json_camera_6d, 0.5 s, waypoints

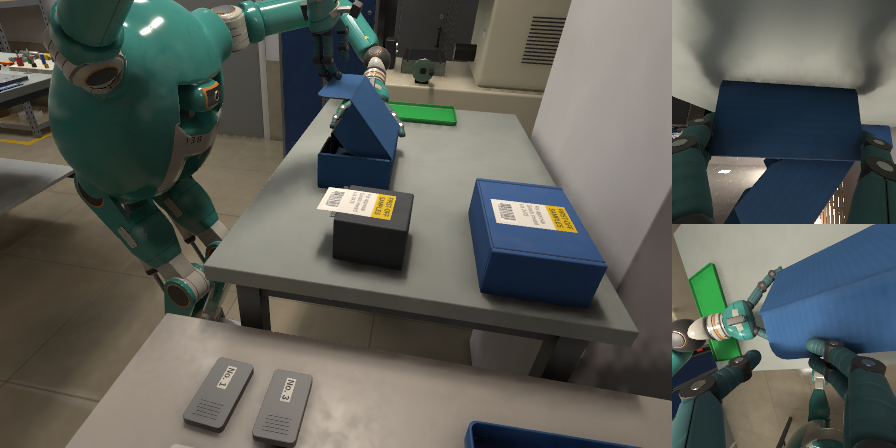R 5 -347 888, 25 60 76, -37 78 -50, 50, tips 0 -34 145, 12 32 146, -12 35 147. L 73 -226 995, -16 89 -42, 99 12 -12, 126, tips 0 86 139, 12 -74 145, -12 -79 142. Base. Camera 1246, 3 -84 -54
{"right": {"position": [0.005, -0.347, 0.888], "rotation": [0.894, 0.159, -0.419, -0.373, 0.781, -0.500], "gripper": 0.050, "thumb": [0.000, -0.034, 0.145], "index": [0.012, 0.032, 0.146], "middle": [-0.012, 0.035, 0.147]}, "left": {"position": [0.073, -0.226, 0.995], "rotation": [0.061, 0.436, 0.898, 0.986, 0.116, -0.123], "gripper": 0.126, "thumb": [0.000, 0.086, 0.139], "index": [0.012, -0.074, 0.145], "middle": [-0.012, -0.079, 0.142]}, "base": [0.000, 0.000, 0.000]}

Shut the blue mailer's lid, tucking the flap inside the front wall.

{"right": {"position": [0.004, -0.319, 0.904], "rotation": [0.642, 0.209, -0.738, -0.579, 0.763, -0.287], "gripper": 0.052, "thumb": [0.000, -0.034, 0.145], "index": [0.012, 0.041, 0.148], "middle": [-0.012, 0.028, 0.145]}, "left": {"position": [0.068, -0.225, 0.995], "rotation": [0.079, 0.437, 0.896, 0.981, 0.125, -0.147], "gripper": 0.126, "thumb": [0.000, 0.057, 0.150], "index": [0.012, -0.060, 0.149], "middle": [-0.012, -0.075, 0.144]}, "base": [0.000, 0.000, 0.000]}
